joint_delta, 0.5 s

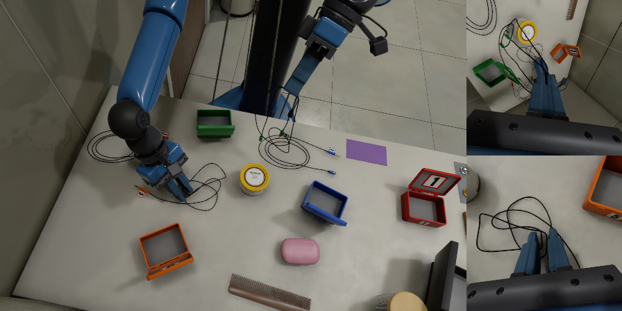R joints -8 22 55 30 -68 105, 581 -44 21, 14 48 -86, 96 -28 0, 17. L joints -16 -20 145 3 -86 -79, 399 112 269, 60 -23 -77, 78 -2 62, 2. Torso joints 775. Base. Camera 805 103 714, -46 -9 -89, -34 94 8

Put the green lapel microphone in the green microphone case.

R521465614498421515500 L500500500500500500502 B500500500
